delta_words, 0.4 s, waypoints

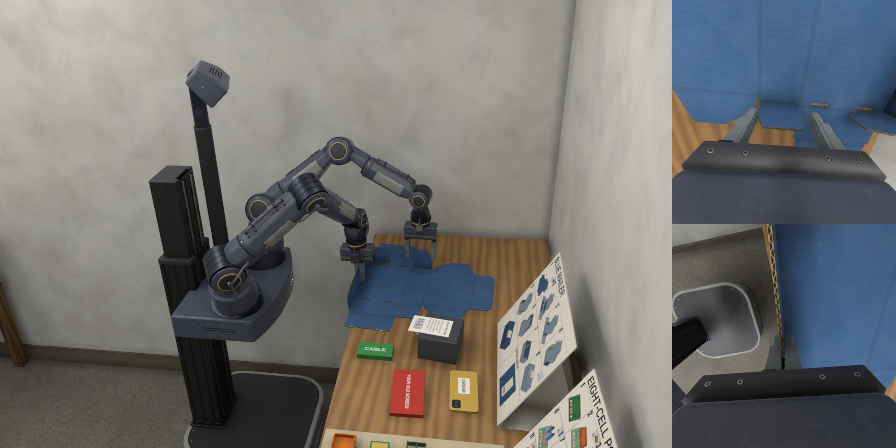R 23 1098 1759, 6 100 -1, 96 -6 -27, 3. L 237 1074 1845, 0 100 0, -96 0 27, 76. Base. Camera 1127, -3 45 89, 100 6 0

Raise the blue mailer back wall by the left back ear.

R down 14 near 2 ccw 1 tipleft 1 close 3 L left 40 up 20 away 10 tipaway 0 close 1 B500500500
